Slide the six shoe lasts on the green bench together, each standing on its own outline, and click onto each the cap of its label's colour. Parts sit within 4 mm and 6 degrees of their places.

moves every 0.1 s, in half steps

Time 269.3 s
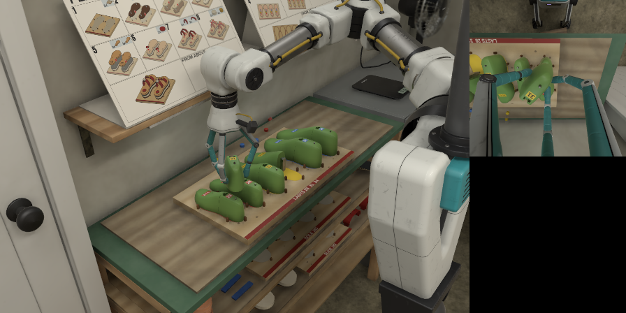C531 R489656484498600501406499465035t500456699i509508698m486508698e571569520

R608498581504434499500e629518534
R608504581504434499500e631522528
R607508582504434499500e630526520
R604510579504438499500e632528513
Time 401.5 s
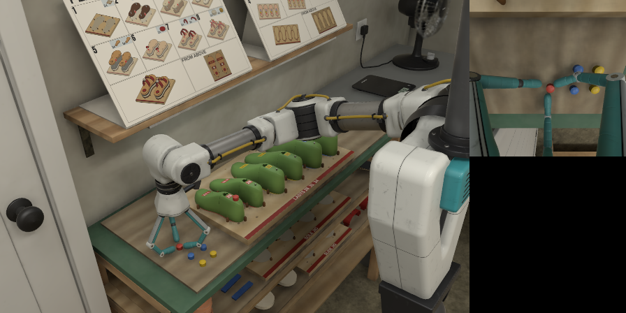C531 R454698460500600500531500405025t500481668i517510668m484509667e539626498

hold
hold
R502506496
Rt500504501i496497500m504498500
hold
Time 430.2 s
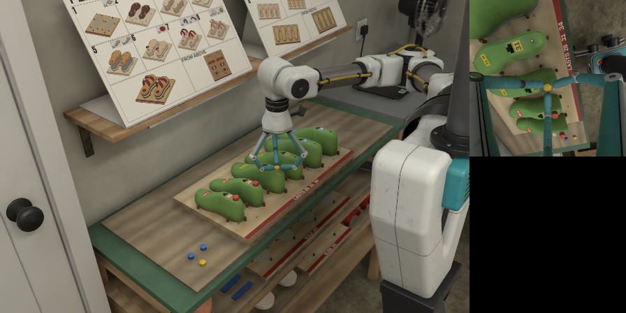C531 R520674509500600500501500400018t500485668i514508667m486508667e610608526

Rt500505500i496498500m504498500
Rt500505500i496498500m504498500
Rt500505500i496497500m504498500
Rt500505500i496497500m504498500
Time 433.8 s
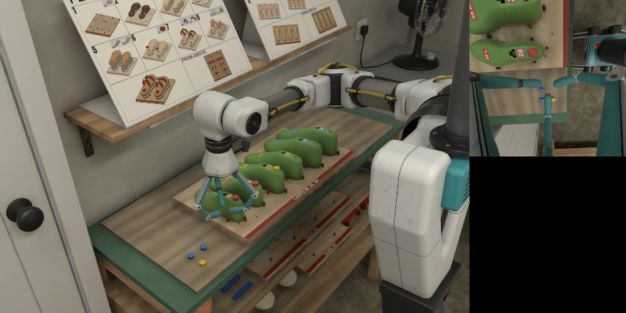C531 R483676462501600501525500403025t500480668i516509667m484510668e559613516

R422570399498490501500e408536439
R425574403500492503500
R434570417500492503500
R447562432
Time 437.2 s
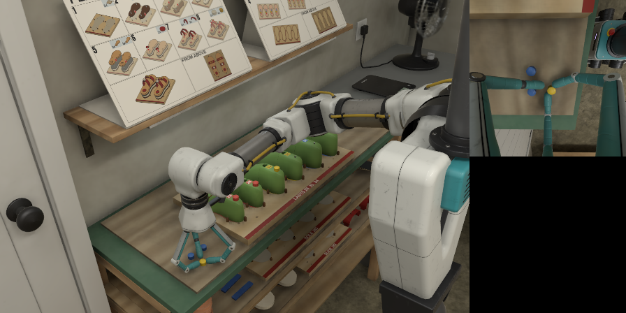C531 R470698447499600501531501405017t500486667i514508668m487508668e543625502

Rt500505500
Rt500505500
Rt500504501
Rt500504501
Rt500504501
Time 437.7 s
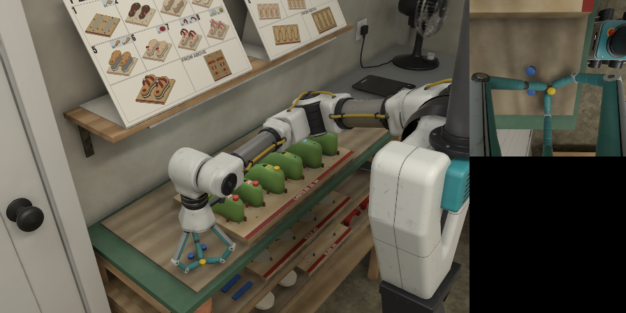C531 R470698447499600501531501405013t500493667i514507667m486507667e543625502

hold
Rt500504501
Rt500500501i499500500m501500500
Rt500502499i496498498m504498498
Rt500504497i493496496m507496496
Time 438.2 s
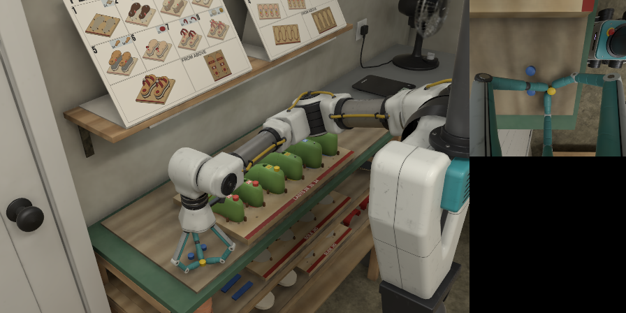C531 R470699447500600501531501405011t500494666i513507667m487507667e543625502

Rt500506497i492496496m508496496
hold
Rt500504498
Rt500503499
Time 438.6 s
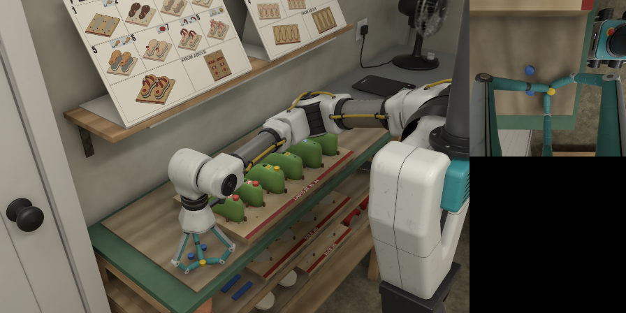C531 R470699447500600500531500405009t500496665i513506666m487506666e543625502

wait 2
R503502495i493498498m507498498
R503498495t500502499i494499498m507499498
R502490496m506499498
R502482496t500502500
R500474497500500500500t500501500i495499498m506499498
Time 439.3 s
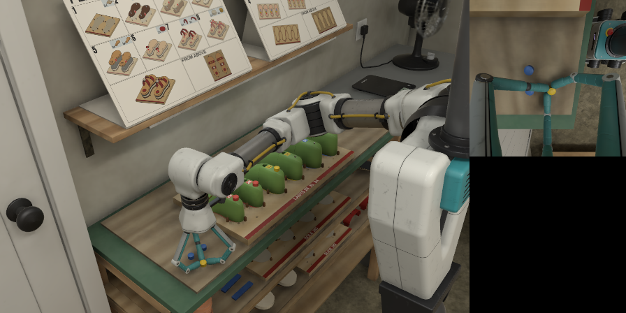C531 R470698446500600500531500405008t500496665i513506667m487506667e543625502

R500468497
R500472497
R500476497
hold
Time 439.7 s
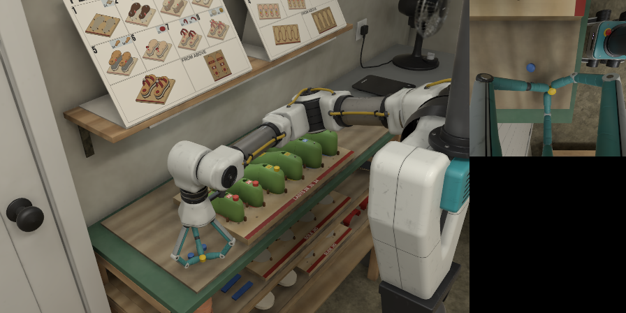C531 R470694446500600500531500405009t500496666i513507667m488506667e542623503

Rm506500497
hold
hold
R504496499
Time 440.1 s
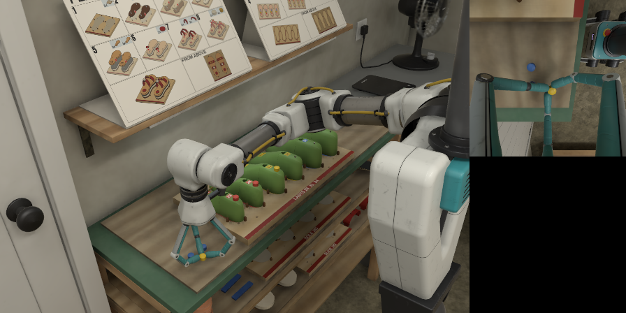C531 R470693446500600500531500405009t500496666i513506667m488507667e542623503

R511492504
R522486510
R534480518
R547472528i494500497
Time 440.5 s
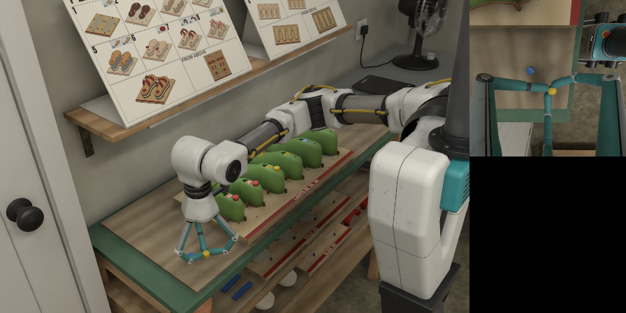C531 R472692447500600500531500405009t500496666i513506667m488507667e545622505

R561464535m505498497
R573456546t500500501
R584452555
R588452567m506499497
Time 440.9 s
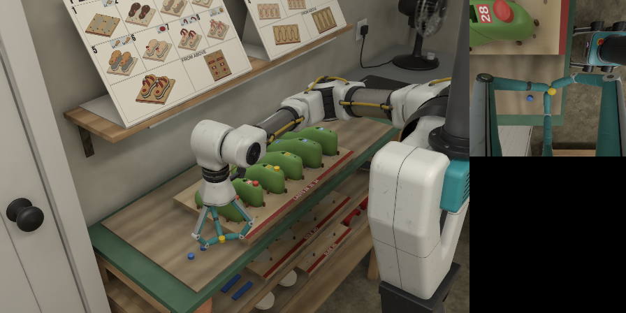C531 R484685455499600500531500405009t500496667i513507667m487506667e555619512

R591454573
R589458579t500500499
R585462585
R582466590e617466539
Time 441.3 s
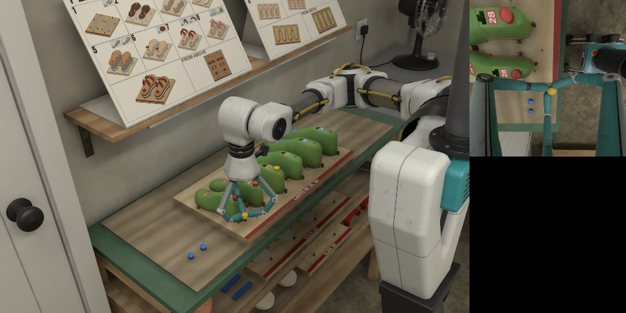C531 R498679468499600500531500405009t500496666i513507667m487506667e572615521

R580468594m506500497e624466534
R577470597e623464527
R579472599t500502499i495498498m505498498
R576474601
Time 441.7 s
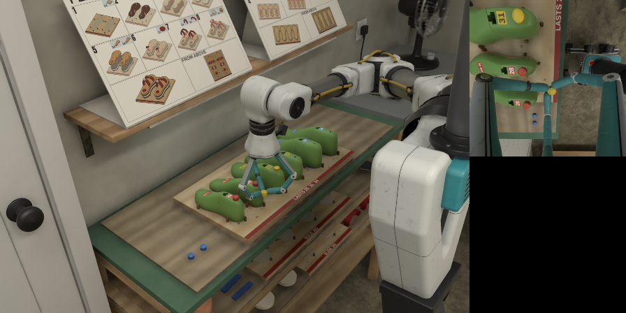C531 R510674484499600500531500405009t500496666i513507667m487506667e591609526

R573476601
R568478605t500501500
R564482606
R558486605
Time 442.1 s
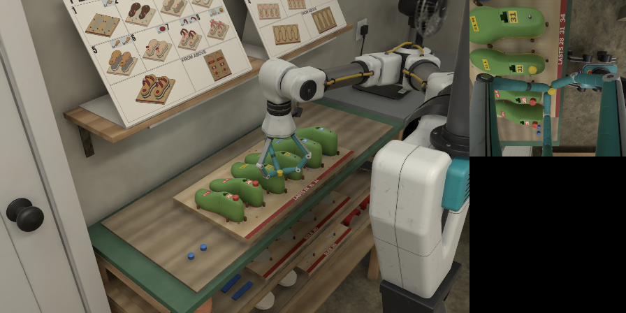C531 R521671501500600500531500405009t500496666i513507667m487506667e609606527

R553492602
R545498593
R536500582t500501499
R529502565
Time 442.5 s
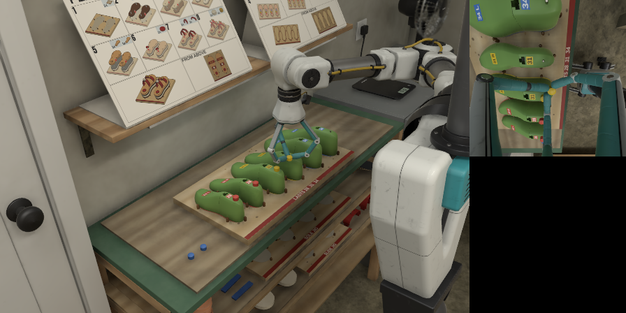C531 R529670517500600500531500405009t500496666i513507667m487506667e620604525

R520502548
R513504531
R507504515m505499498
R502502506
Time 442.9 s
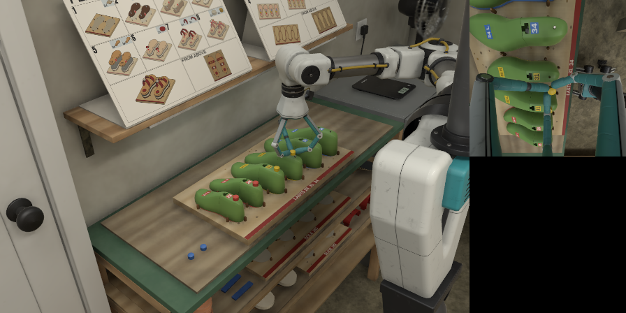C531 R532671524500600500531500405008t500496665i513507667m487506667e623604525

Rm505499497
hold
hold
hold
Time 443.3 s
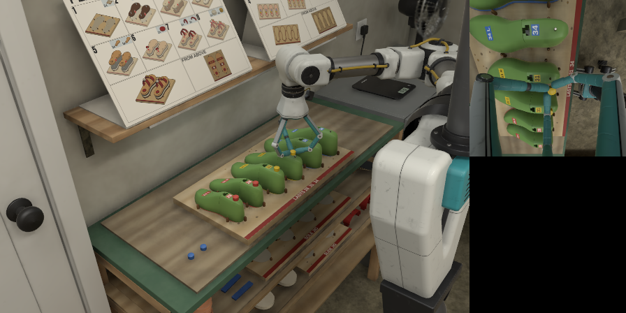C531 R532672524500600500531500405008t500496665i513507667m487506667e623604525

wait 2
R502500499
R504502502
R509508508m506500498
R510512512
R510512512
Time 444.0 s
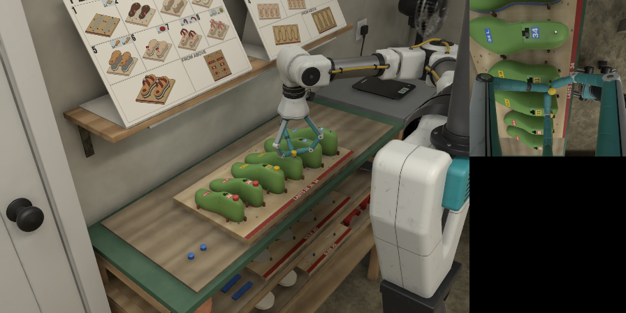C531 R533673525500600500531500405009t500496665i513506667m488507667e624604524

R508510509m505499497
R504508505
R503508500i494499497m505498497
R503506500
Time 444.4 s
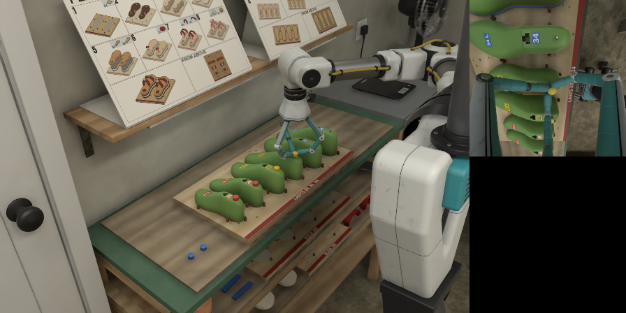C531 R534675527500600500531500405009t500496665i513506667m488507667e625605524

Rt500500501
R503500500
R503498500
R503500500i494500498
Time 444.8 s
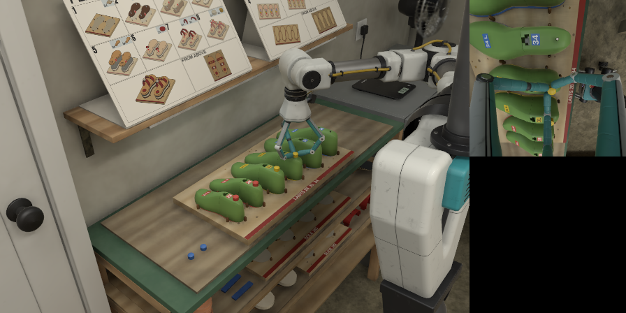C531 R534676527500600500531500405009t500496666i513507667m487506667e626605524

Rt500501499
R500500497
R498500494i495498498
Rm506500498
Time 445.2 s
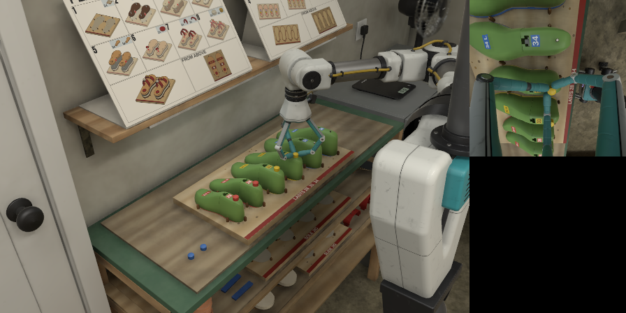C531 R534676528500600500531500405009t500496666i512508667m487506667e626605524

hold
hold
hold
Ri497499499m503499499
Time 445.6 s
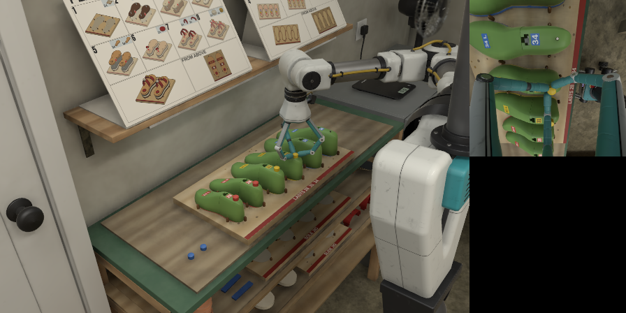C531 R534676527500600500531500405009t500496666i513507667m487507667e626605524

Ri499500500m500499500
Rt500499500i501501500m499500500
Rt500498500i502501500m498501500
Rt500497500i503502500m498502500
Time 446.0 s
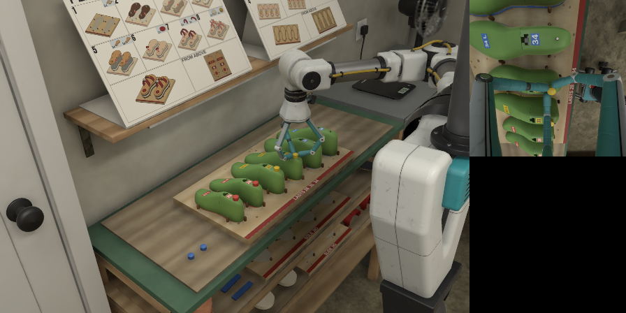C531 R534676527500600500531500405010t500495666i513507667m487506667e626605524

Rt500497500i503502500m497502500
Rt500488501i506504500m494504500
Rt500488501i504502500m496503500
Ri501501500m499501500
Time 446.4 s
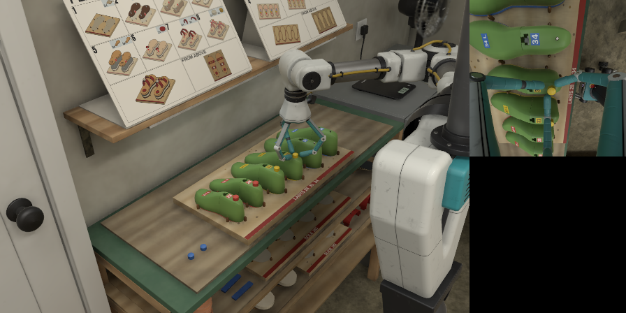C531 R534676527500600500531500405024t500487667i518510667m482510667e626605524

Ri498499500m502499500
R500496497
R500492497
R500488494
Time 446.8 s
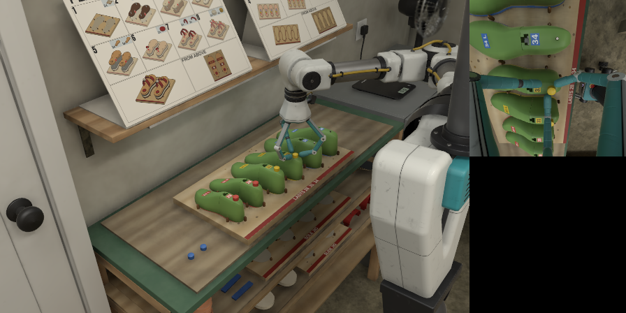C531 R534676527500600500531500405026t500481667i517510667m483509667e626605524

R502486490e507490499
R504486486
R504488486
R504492489
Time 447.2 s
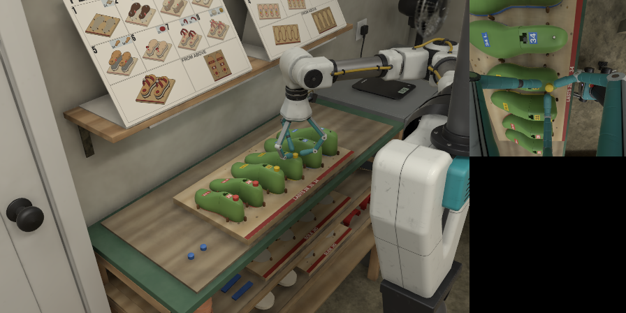C531 R534674526500600500531500405026t500481667i517510667m483509667e626604524

hold
hold
hold
Rt500504500i496498500m504498500
hold
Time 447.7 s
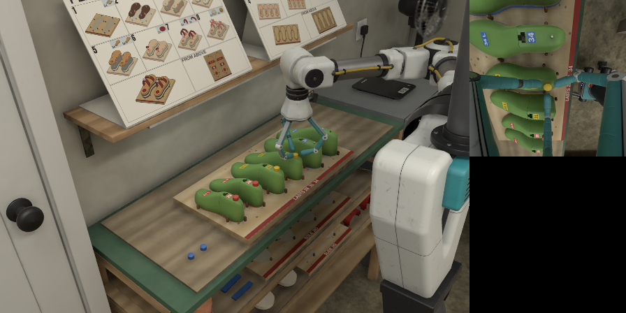C531 R535674525500600500531500405026t500481667i517510667m483509667e626603524

Rt500504500i496498500m504498500
Rt500504500i496498500m504498500
Rt500504501i496498501m504498501
Rt500504500i496498500m504498500
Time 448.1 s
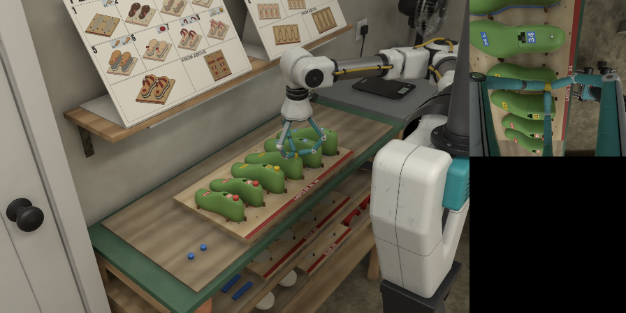C531 R535674525500600500531500405012t500488667i511507667m489506667e626603524

Rt500505500i496498500m504498500
Rt500505500i496497500m504497500
Rt500505500i496497500m504498500
Rt500505500i496497500m504498500
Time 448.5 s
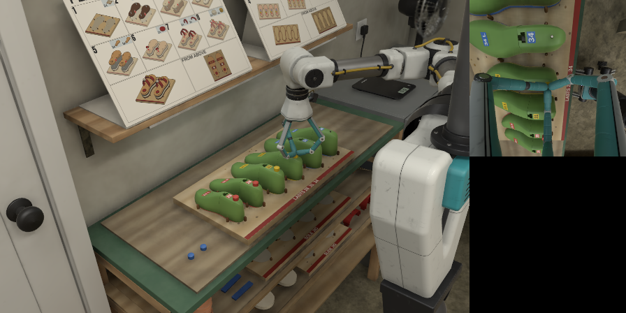C531 R535674525500600500531500405001t500494668i506504668m494503668e626603524

R500500497i496498500m504498500
R500502497t500503498i497498498m503498498
R500508497t500503497i496498497m504497497
R500512497t500503498
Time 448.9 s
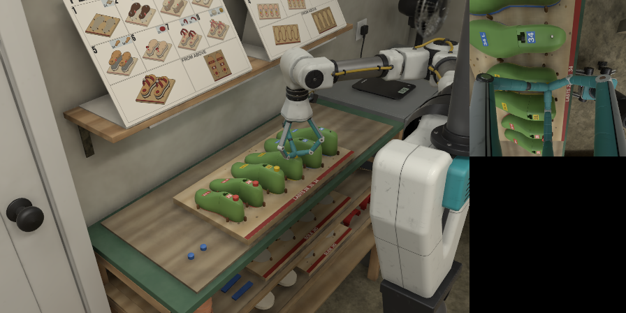C531 R535675525500600500531500405000t500495667i506503668m495503668e627604524

R502516496i496498498
R500518494t500506497i492496496m508495496
Rt500509495i488493493m512493493
Rt500510495i487493493m512492493
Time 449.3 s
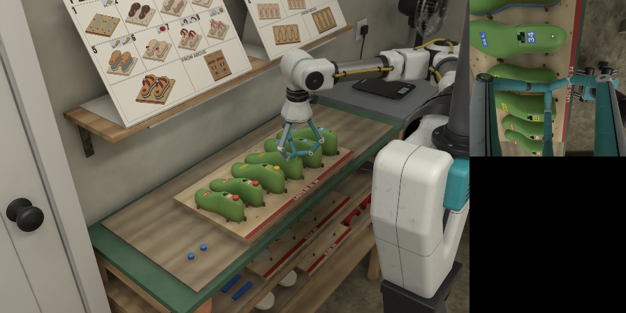C531 R535675525499600501531501405000t500496665i505503666m496503666e627604524

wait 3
R500508494
R500502494
R502496493
R500486487
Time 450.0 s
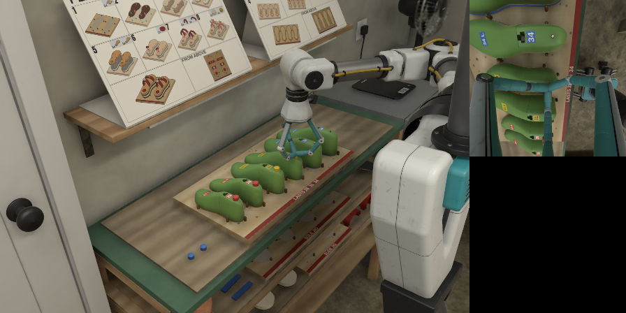C531 R535675525500600500531500405000t500496666i505503667m496503667e626604524

R497476479500500500500i489494494
R488470458503502503500t500503497i494497496m506496496
R478472434505506506500t500492500i504502499m496502499
R468480407508508509500t500485501i511506500m488506500
